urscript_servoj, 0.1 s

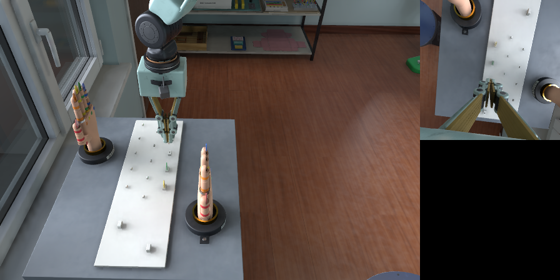R joints 23 66 80 1 33 -114, 880 -349 877, 2 0 -100, 100 1 2, 1. Torso joints 329. Base. Camera 741 404 1544, 1 -74 -67, -100 -2 1
servoj([0.3935, 1.1531, 1.3932, 0.0203, 0.5806, -1.9957])
rq_move(254)
set_torso([0.329])
set_base([0.000, 0.000, 0.0000])

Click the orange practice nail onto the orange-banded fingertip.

servoj([0.3819, 1.0797, 1.4356, 0.0179, 0.6238, -1.9818])
rq_move(255)
